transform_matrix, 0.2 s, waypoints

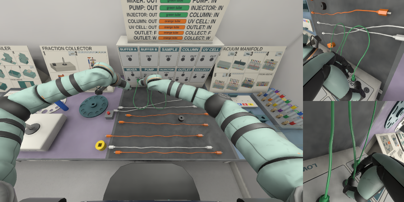R 664 44 949, 94 -13 -31, 0 91 -40, 1, tips 16 28 88, 16 46 89, 6 38 53. L 551 164 991, 71 32 -62, 0 89 46, 13, tips 14 -21 91, 14 -58 91, 5 -36 62. Base. Head 0 46. Camera 116 1 1392, 63 0 -78, 0 -100 0
right matrix: -0.338 -0.002 0.941 0.664 -0.382 0.914 -0.135 0.044 -0.860 -0.405 -0.310 0.949; gripper: 0.001; thumb: 0.016 0.028 0.088; index: 0.016 0.046 0.089; middle: 0.006 0.038 0.053
left matrix: -0.702 -0.002 0.712 0.551 0.327 0.888 0.325 0.164 -0.633 0.461 -0.622 0.991; gripper: 0.013; thumb: 0.014 -0.021 0.091; index: 0.014 -0.058 0.091; middle: 0.005 -0.036 0.062
base: 0.000 0.000 0.000
head: 0.001 0.802

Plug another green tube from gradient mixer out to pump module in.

right matrix: -0.341 0.000 0.940 0.677 -0.383 0.913 -0.139 0.041 -0.858 -0.407 -0.312 0.947; gripper: 0.000; thumb: 0.016 0.039 0.085; index: 0.018 0.037 0.086
left matrix: -0.704 -0.001 0.710 0.554 0.327 0.888 0.325 0.164 -0.630 0.461 -0.625 0.989; thumb: 0.014 -0.021 0.090; middle: 0.005 -0.037 0.062
